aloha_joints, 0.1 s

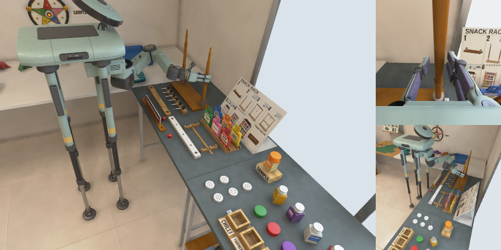R joints -49 96 79 141 153 94 -90, 738 -115 1040, 97 0 -25, 0 -100 1, 40. Torso joints 619. Base. Camera -57 -1323 1772, 39 68 -62, 89 -44 9
[-0.849, 1.677, 1.381, 2.468, 2.677, 1.641, -1.565, 0.33, 0.619, 0.000, 0.000, 0.000]

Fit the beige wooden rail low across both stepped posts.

[-0.849, 1.683, 1.359, 2.476, 2.657, 1.653, -1.561, 0.33, 0.619, 0.000, 0.000, 0.000]
